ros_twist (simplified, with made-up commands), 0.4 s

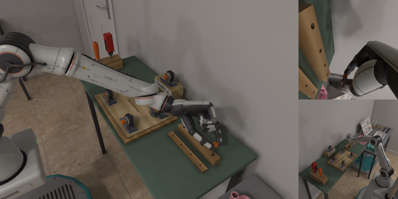R 743 -424 90, -2 -88 -48, 99 -10 14, 0, tips 22 53 176, 23 85 178, 9 62 91, -14 59 81, -31 59 73. Base. Camera 321 -718 665, 39 68 -62, 85 -52 -3

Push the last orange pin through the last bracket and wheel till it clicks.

twist: {linear: {x: 0.000, y: 0.000, z: 0.007}, angular: {x: 0.00, y: 0.00, z: 0.00}}
gripper: {position: 0.000}
thumb: {thumb_x: 0.000, thumb_y: 0.000, thumb_z: 0.000}
index: {index_x: 0.000, index_y: 0.000, index_z: 0.000}
middle: {middle_x: 0.000, middle_y: 0.002, middle_z: -0.003}
ring: {ring_x: -0.001, ring_y: 0.007, ring_z: -0.002}
little: {little_x: 0.000, little_y: 0.000, little_z: 0.000}
cmd_vel: {linear: {x: 0.000, y: 0.000}, angular: {z: 0.000}}
